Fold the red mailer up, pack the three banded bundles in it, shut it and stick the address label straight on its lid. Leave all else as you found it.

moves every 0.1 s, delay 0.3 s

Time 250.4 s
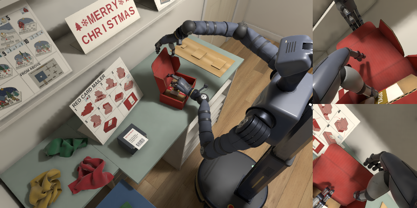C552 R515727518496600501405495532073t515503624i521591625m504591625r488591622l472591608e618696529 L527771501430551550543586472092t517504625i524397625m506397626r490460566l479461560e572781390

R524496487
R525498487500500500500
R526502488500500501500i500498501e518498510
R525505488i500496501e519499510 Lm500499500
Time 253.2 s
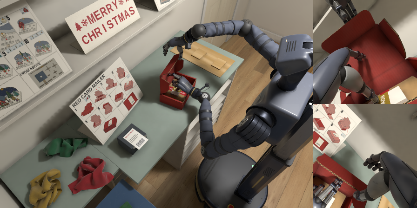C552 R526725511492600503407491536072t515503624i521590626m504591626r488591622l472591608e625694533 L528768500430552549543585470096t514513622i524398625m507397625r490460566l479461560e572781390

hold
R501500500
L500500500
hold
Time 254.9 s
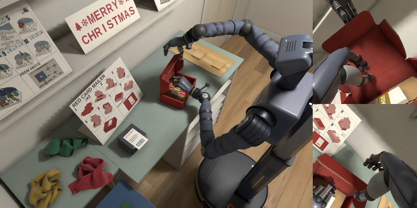C552 R526725511492600503407491536072t515503624i521590626m504591626r488591622l472591608e625694534 L529768500430552549543585470009t521463625i521441626m504437626r490460566l479461560e572782389

Rt500493500i500507500m500506500r500506500l500507497 L505500496499501499500t494494499i503499502m502499503
Rt500488500i500509501m500511500r500511500l500511495 L519501484495505494500m502499503e500502481
Ri500508500 L528501471492510490500i502501501e497503467
Ri500506499r500506500 L521499462491512489500t499492497i500503499m500501499e489499457
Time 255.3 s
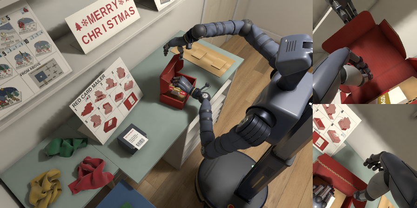C552 R526725511492600503407491536072t515503624i521590626m504591626r488591622l472591608e625694534 L529768500430552549543585470000t521463625i521449623m505449622r490460566l479461560e572782389

R501505499 L508498457490513490500t502478491i498510496m499508495r500499498l500500498e477492452
R504523499 L497497455490514491500t502477490i497510495m499509495r500500497l501500497e466481446
R508540498 L491498454490515492500t501488496i498506498m500505498l501499497e459471443
R511543496 L487497457490515492500t500498499i499501499m500500501r500500497l501499497e457461444
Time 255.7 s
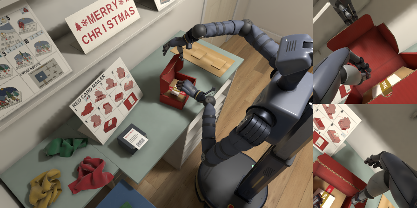C552 R526725511492600503407491536094t515492624i521600626m504602626r488602622l472602604e625694534 L538769489443565551548576457000t515458625i524448626m507448625r490460566l479461560e571782377

R518536493 L484496464490515493500t500499499r500500497e457453450
R531520485 L478495475490515494500i500501499m499500500r500500497l500500498
R542510480 L474495484489515494500r500499498l500499498
R545510478 L471495490489515495500l500500499
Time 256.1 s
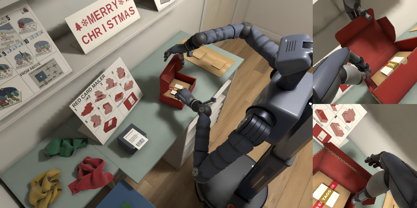C552 R529739510492600503407491536096t515492624i521603625m504602626r488603622l472602603e628701536 L536768470463578550545562436000t515455624i523448626m507448625r490460563l479460556e554771353

R543516479499500499500i500499501e519504508 L470495492489515495500
R535520482499500497500 L469495495490516495500l500500501
R527522486498500495500i500497501 L468496501490516496500i500502500
R521523488497500494500 L466496511491516497500r499500501
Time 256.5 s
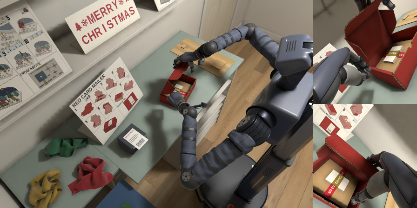C552 R545746502491600504407491536096t515491624i521604625m504602626r488603622l472602603e637705540 L526767462480588543532548418000t515456623i524447625m506448625r490459560l479459554e538748341

R516521492498500494500i501496501 L466497522492517498500t500497499i499503499m501501499
R509515497t499504501i501497501r500497500l500497501 L466497531493518499500
R503511500498500495500t499511503i500492503m500493501 L468498536494518499500i499502499
Rt498521504i500486505m500489502r500498500 L471500539494517500500m500501500
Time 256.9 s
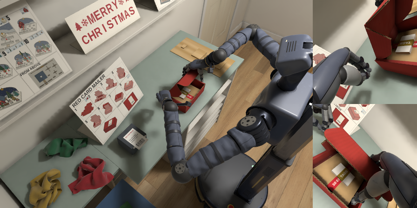C552 R558754495495600501407495537096t516490624i520607623m504604625r488603622l472602603e642708542 L513765462494594533514533407000t515456623i524447626m506448625r490459560l479460555e528732345

Rt499530503i500479506m501485502r500496501 L480503541495515501500
Rt499528502i500476506m501483502r500494501 L496508543496511501500
Rt499521501i500477506 L510513544497507501500
Rt498511501i501482506m501488502 L520516546498505501500
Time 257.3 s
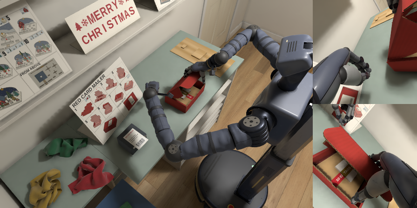C552 R560755494496600502407496537096t516494625i520611622m503608624r487603621l472599605e642709542 L499764475502597524489524403000t515456624i524448625m507447625r490459561l478459555e522732368

Rt497504501i501484505m501489502r501495501 L525517546498504501500
Rt497500501i501485505m501490502r501496501 L526517547499504501500e513499543
Rt497501500i501485505m501487502 L524516543499503501500
Rt498506501i501482506 L522515530499502500500
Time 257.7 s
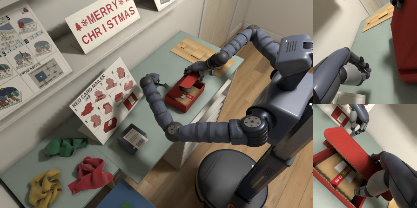C552 R559755494495600502407494537084t516510627i520610622m504607624r487602621l472599604e642709542 L503769494505598519476519405000t515456624i524448625m506448625r490459561l478459555e524732391

Rt498514501i500478506m501484502 L520514517
Rt499515501i500477506 L517512508
R501510501497499494500t499517501i500476506m501483502 L514509505
Ri501477506 L507506503
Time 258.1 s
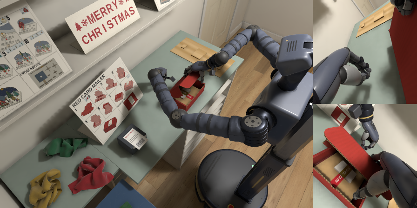C552 R560755494495600502407494537093t515502626i521611622m504608624r488603621l472599604e642709542 L514776511505599516471517406000t515456624i524448625m506448625r490459561l478459555e530732408

Rt499509501i501481506m501485502r500495501
Rt498505501 L500501500
Rt498504500i501482505m500486502r500496501
Rt498506501
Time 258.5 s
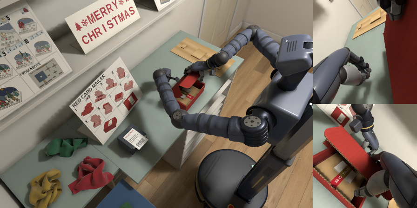C552 R559755494494600503407494537085t515509627i520610622m504608624r488603622l472599604e643709542 L520779514505598517471517406000t515456624i524448625m506448625r490459561l478459555e531735409

Ri501481506
Rt498507501
R502511501 L498502502
Rt498517502i501478506m501484502r500496501
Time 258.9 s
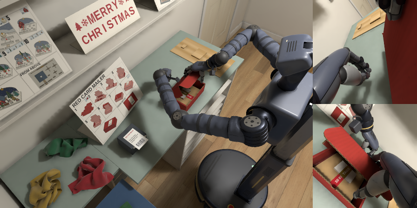C552 R559755494494600502407494537091t515503626i520610622m504607625r487602622l472599604e642709542 L520779513505598517471518406000t515456624i524448625m506448625r490459561l478459555e531735408

Ri501479506
Rt499513501m501485502
Rt499512501
Rt499510501i501482506m501487502
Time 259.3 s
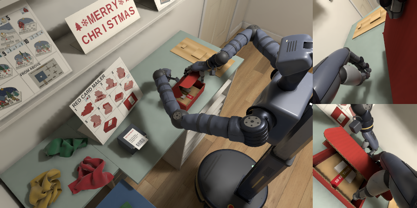C552 R559755494494600502407494537093t515501626i520610622m503607625r487602622l472599604e643709542 L520780513505598517471518406000t515456624i524448625m506448625r490459561l478459555e531735409

R502508500497500493500t499503501i500493503m500495501r500499500
R502506498498501494500t499498500i500501499m500501499r500501500
R502503497498502495500t500498500i500503499m500502499r500502500l500502499
R501499495498502497500t500498500i500502499m500501499r500502500l500504498
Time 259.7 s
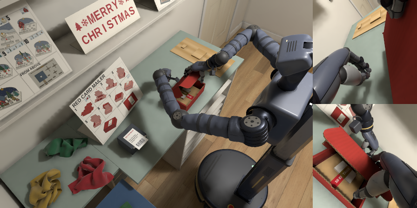C552 R559755494494600502407494537090t515503626i520609623m504606625r487602622l472599604e643709542 L520780513505598517471518406000t515456624i524448625m506448625r490459561l478459555e531735409

R503493494499504499500t501497499i500502498m500501498r500502500l500505497
R507487493500506500500t501488495i500503497m500504496r500506497l500509495
R510484492501507502500t501484493i501502497m500505496r500507497
R512484492502508503500t500488495i501501498m500502499r500505497l500504498
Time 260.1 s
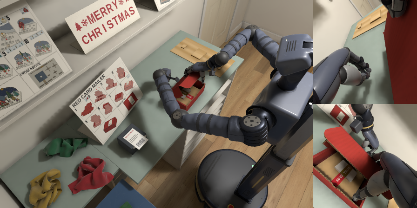C552 R560755493496600502408495540096t514498626i520614620m504611623r487606621l472601604e641709542 L519780514505598517471517406000t515456624i524448625m506448625r490459561l478459555e531735409

R511492492501506501500i501499500m500498502
R510503493i501497502l499500500
R509509493499500498500l500501499e499500500
R509511493498500497500i500497502
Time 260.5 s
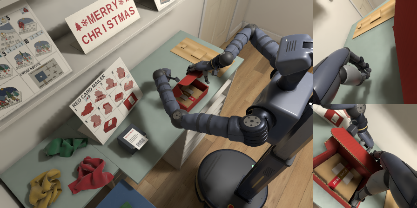C552 R564749490493600504413492549096t515484620i521617617m504616619r487613619l472610599e638706541 L519780514505598517471517406000t515456624i524448625m506448625r490459561l478459555e531735409

R506508495i500497502m501498501l500502498
Rt500499500i500497502l499503498
R501502499i500497501
Ri500497501m500498501
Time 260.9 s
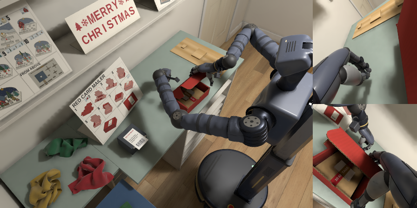C552 R568751487495600503414494551096t515483620i522616618m504614621r487613618l472608600e638706540 L520780514505598517471517406000t515456624i524448625m506448625r490459561l478459555e531736409

Rm500498501l500500499
Ri499497501
R497497500500504500500m500498500
R491492500501509501500l500501500
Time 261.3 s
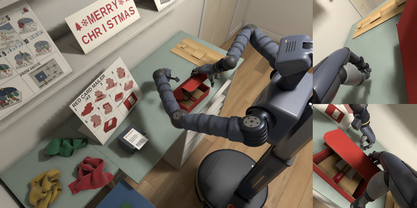C552 R569752486495600503414495551096t515481620i522614619m504613622r487613618l472610598e637707540 L519780514505598517471517406000t515456624i524448625m506448625r490459561l478459555e531735409

R489483501501509501500
R491474500501506502500i500499501
R497472497501503502500m500501500
R504476492501502501500i500501500
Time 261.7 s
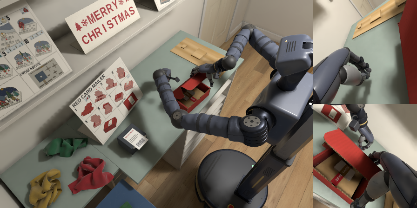C552 R567751487495600503418494556096t515482620i521613620m504611622r487613618l472610598e634706539 L520780514505598517471517406000t515456624i524448625m506448625r490459561l478459555e531735409

R506485493i500502499
Ri500501500
Ri500499501
hold
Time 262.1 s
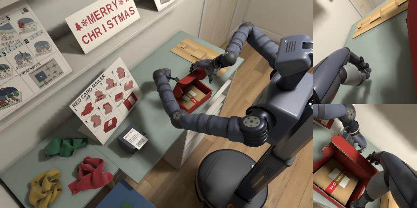C552 R566740485493600505422491562096t515482620i521612620m504612622r487613618l472610598e630701537 L519780514505598517471517406000t515456624i524448625m506448625r490459561l478459555e531735409

R500500499500501500500t500502501i500497502m500498501r500499501l500497502
R500499494500503500500t500505503i500494504m500495503r500491504l500492505e492489494
R500498488500507500500i500493504r500490503e485482490
R501500487500506500500t500505502i500492503m500495502r500495502e485482488
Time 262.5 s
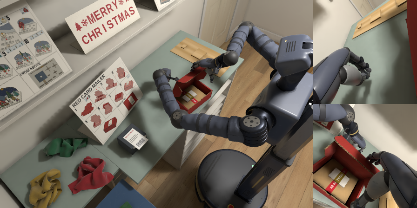C552 R566739485493600505422491562096t515482620i521612621m504612622r487613618l472610598e630700537 L519780514505598517471517406000t515456624i524448625m506448625r490459561l478459555e531735409

R502503489500503500500t500506502i500494502m500494501r500497501l500499501e490487491
R505505491t500508502m500498500l500499501e494489493
R508508491t500524505i500489503m500493501e495488493
R510512489499500499500t501539503i500481504m500489501e495487493
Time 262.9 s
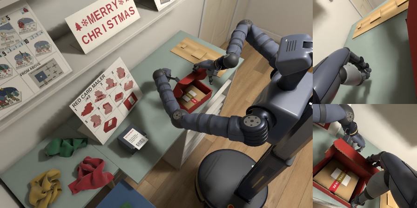C552 R566738481493600506426491567096t515486622i520606624m504607625r487604621l472603603e625694533 L519780514505598517471517406000t515456624i524448625m506448625r490459561l478459555e531735409

R512514486499500498500t500496499i501501500m500498500e493487492
R513516487498500497500e493489491 L507500497500504500500
R513518488498500497500i501512497e493495494 L519500495500509500500
R513520491497500497500m500505500 L526500494500511500500
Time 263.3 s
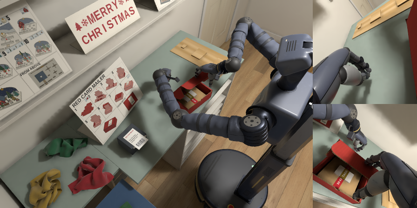C552 R569742477493600505427491568075t515508627i521596627m504600626r487603622l472602604e623689531 L520780514505598517471517406000t515456624i524448625m506448625r490459561l478459555e531735409

R511522494497500497500i500501500 L527500494500512500500
R506520499497500497500m499505500 L527501494500512500500
R501517504498499498500m499505500 L527501494500512500500
R498513508m499504500 L527500494500512500500
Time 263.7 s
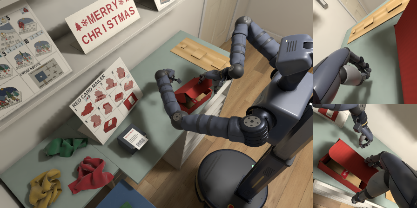C552 R575748471496600503427495568094t515492624i522604625m505599625r487603622l472602604e619686528 L526780512507598516461518409000t515456624i524448625m506448625r490459561l478459555e531736407

R497512509499499499500m500504500 L527499494500512500500
R497508506m500504500 L519500496500509500500
R498504503499500499500 L509501498499504499500
Ri499499500m500501500
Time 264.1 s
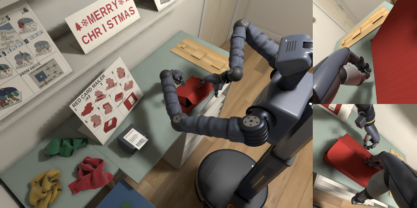C552 R577755472499600501426498567096t515491624i521603625m504602625r487603622l472602604e620691529 L538780509509598515446517418000t515456624i524448625m506448625r490459561l478459555e531739406

Rm500497500
Rt500502500i500497500m500499500l500499501
R498500504499500499500t500511500i500489500m500491500r500491500l501492504
R495499508498499497500t500513500i500486500m500488500r500489500l501491504
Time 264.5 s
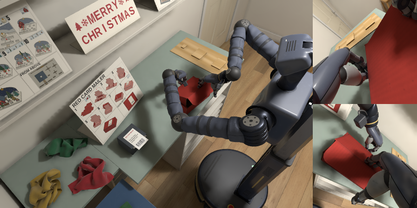C552 R576758473500600500426500567096t515491624i521603625m504606625r487603622l472602604e621693531 L543780508511598514439517422000t515456624i523448625m506448625r490459561l478459555e532739406

R493499511497499497500t500512500i500486500m500488500r500489500l500492504
R494499512497500497500t500512500i500486500m500488500r500489500l500489502
R494499511497500497500t500512500i500487501m500488500r500489500l500488501
R493499509498500498500t500507500i500494500m500488500r500489500l500494500e508496505
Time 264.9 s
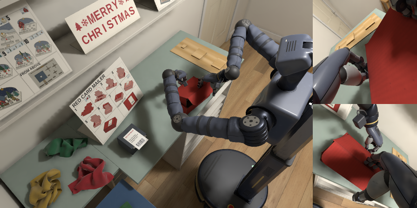C552 R575757475502600499425502567081t515500624i521595625m504597625r487596622l473596607e623693532 L543780508511598514440517422000t515456624i524448625m506448625r490459561l478459555e532739407

R493500508499500499500t500504500i500495500m500495500r500495500l500495500
R494500507t500503500i500497500m500495500r500495500
R494500507t500506500i500496500m500499500
R494501507t501521497i499489499m500495499
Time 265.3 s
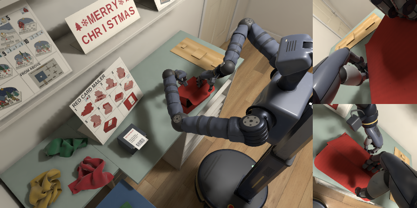C552 R572757479506600495426508566053t515514624i521580625m504583625r487583622l473582609e627693535 L543780508511598514440517422000t515456624i524448625m506448625r490459561l478459555e532739406

R496501504t503532491i499482497m500491498
Rt500496500i500502500m500499500
R499500500t499484502i500509501
Rt498475504i501515502
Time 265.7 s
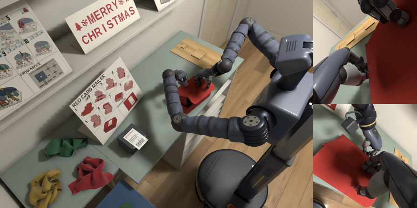C552 R569757482506600494425508566041t515521624i521575625m504578625r487578622l473580609e629693535 L543780508511598514440517422000t515456624i524448625m506448625r490459561l478459555e532739406

Rt499490501i501509500
R501500500t500498500i500502500
R500501500501500501500t500502500i500498500
R498506500506501506500
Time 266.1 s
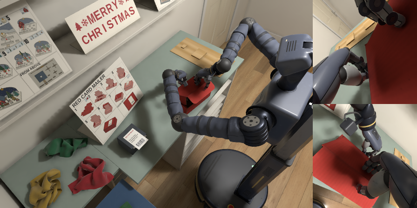C552 R569757483506600494425508566045t515517624i521578625m504577625r487578622l473580609e629693535 L543780508511598514440517422000t515456624i524448625m506448625r490459561l478459555e532739406

R496511500510502511500i500499500
R494512501510503511500t501507500i500499500m500499500
R492512504507502508500t502510499i500498500m500498500r500495500l500496500
R489512509
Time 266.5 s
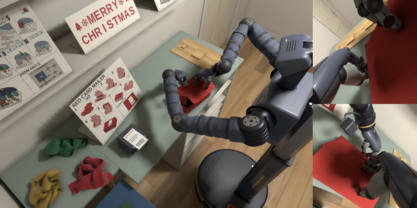C552 R568758483502600498426503567048t515514624i521579625m504577625r487578622l473580609e628693535 L543780508511598514440517422000t515456624i524448625m506448625r490459561l478459555e532739406

R489510511500501500500t502510499
R493506509 Lt501495499i500503499m500502499
R497505504501500501500e499499499 Lt503478491i498511496m499510495
R501510499505500505500t500511499 Lt505464479i495518491m498517490r500499499l500500499
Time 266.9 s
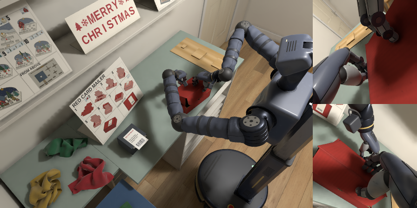C552 R565763485491599509428488568048t514514624i521577625m504576625r487575622l473577609e624696533 L543780508510598514440517422000t515456624i523448625m506448625r490459561l478459555e532739407

R504514496507501508500t500512499i500499500 Lt506460474i494521489m498519488r500499498l500500498
R506517495508501509500 Lr500499497l500499498
R506515495508500508500t500510499 Ll501499498
R503510497t501510499 Lt506467477r500499497l500499498
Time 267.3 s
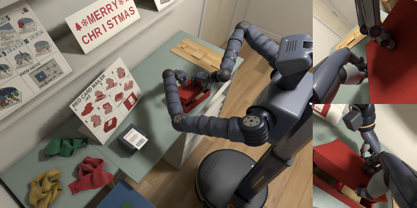C552 R564765486489599511428485568048t515513624i521576625m504576625r487573622l473576609e623697532 L543780508510598514440517422000t516453623i525449625m506449624r490459561l478459555e532739407

Rt501508499i500499499m500498500 Lt503474483i495515492m499513492l500499498
Lt502482489i497511495m499509495r500499498l500499498
Rt501509499i500499500 Lt500489494i499507498m499505498r500499498l500499498
Rt501510499 Lt499498497i500503499m499501500r500499498
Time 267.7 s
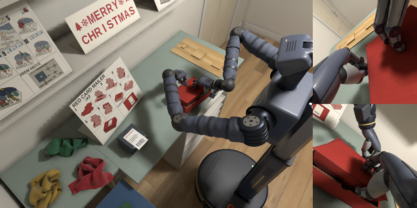C552 R566770484478595521431470565049t515514624i521577626m504578625r487573622l473576609e617703529 L543780508511598514440517422000t515448621i524450625m505450623r490458557l478458552e532739407

R500502501499501499500r500501500 Lt498511503i500497502m502494503r500499498l500499498
R500501499497502498500t500506499i500501500m500499500r500503500l500503500 Lr500500501l501501501
R500500497495502496500t500502500i500503500m500501500r500507500l500506500 Lr500501503l501502503
R500501495495502494500t500499500i500503500m500502500r500508500l500507500 Lt497509503i501499500r500502504l501502504
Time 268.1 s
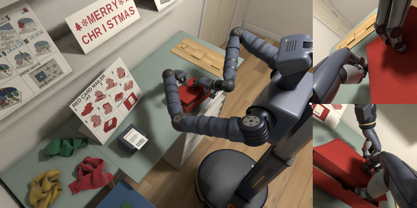C552 R566770484478595521430470565050t515513624i521577625m504578625r487573622l473576609e617703529 L543780508511598514440517422000t515444618i525451625m504453622r490457555l478457550e532739407

R500502495494501493500i500502500l500505500 L499499501m500495503r500501504l501501503
R499504497492500492500e506499504 L495496505500501500500t496509502i501499500r500501503l501501502
R499506499490500491500e509498507 L490490508i501498500e503496507
R499507500489500490500m500498501e509500507 L487481505500499500500l500501501e496486505
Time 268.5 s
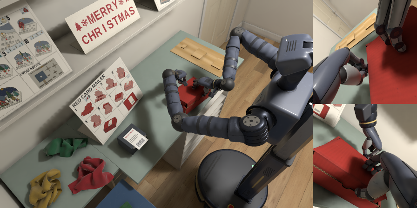C552 R566770483483597517431476568055t514511624i521581625m504582625r487579622l473581609e617703529 L543780508511599514440517422000t516446618i526448626m505453623r490458557l478459552e532739407

R498508501489500490500 L484472497500495500500t495508502m499494503l500500501e489482494
R498508500490500490500 L480464486501492500500t495508502i502496501e484483480
R499507499492500491500m500498500 L479466474503490499500e481489465
R501507498495500494500 L478475462505488498500t495508502m499493504e482499449
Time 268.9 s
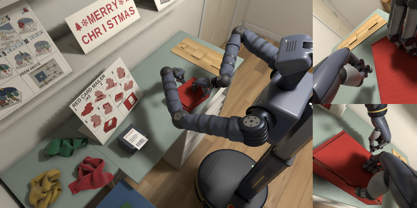C552 R566772482496600504429494571055t515512624i521582625m504583625r487582622l472584609e620703531 L540776510511598514440517422000t516448618i526450626m505454623r490459560l479460554e532736410

R501501497499498499500m501498501 L477486454506487497500e487507438
R502484496504493504500m501497501 L477491450507487497500t495508502e493509434
R501468497507489508500i500498500 L477492449508487497500t495508502i502495501e498505434
R501465501507488508500m500500499 L479492448508487497500e503502435
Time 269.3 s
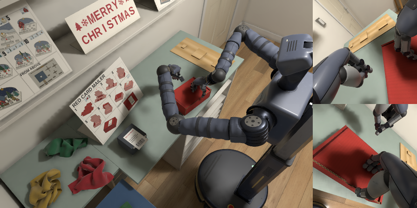C552 R566773482505600494430508571055t515512624i521582625m503583625r487582622l472584609e623703533 L531762500509598519452521415000t515448617i526450626m504454623r490459560l479460555e524731395

R501475505505488506500m500501499 L480491449508487497500e507499437
R499488510502487504500 L480493450508487497500e511496439
R497496514500487502500m500501500 L481497452508487498500
R497499516500487501500 L483500455508487499500
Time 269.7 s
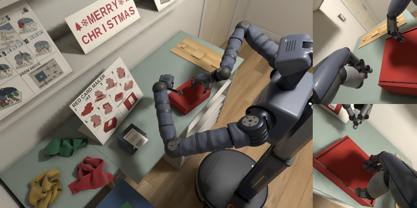C552 R566763481497600502421496561053t515512624i521581625m504580626r487582622l472584609e625696534 L521758479508594532471533410000t515449617i526450625m504453624r490459560l479460555e523734366

R497499516500487501500 L486503457509486501500
R498499515500488501500 L489506459510486503500
R498499514500489501500 L492508463510487503500
R498499512500490501500 L494508471509489503500
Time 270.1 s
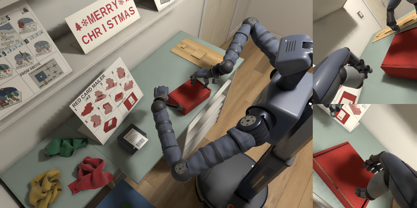C552 R564759486493600503411492544054t515512624i521581625m504581625r487582622l472584609e636694539 L512756458503589545490545411000t515449617i526451625m504453624r490459560l479460555e529731340

R498499511500492501500e515497504 L495508477507491502500
R498500510500493501500 L495508479506492502500
R499500508500493501500 L495507481505492502500
R499500506500494501500 L496507482505493502500
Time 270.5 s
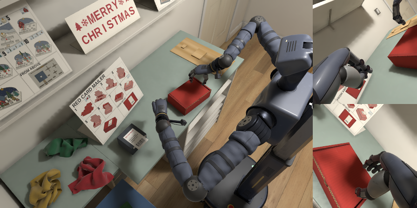C552 R563759492491600502404491528054t515512624i521581625m504581625r487582622l472584609e646694542 L508758443489581557504558418000t515450617i526451625m504453624r490459560l479460555e539725322

R499499507500494500500 L497506483505493502500e521516487
R499500507500494500500 L497507482505493502500e523519489
R498500509500493500500 L495507478506492503500e533529488
R498500512500490501500 L493509470508488504500
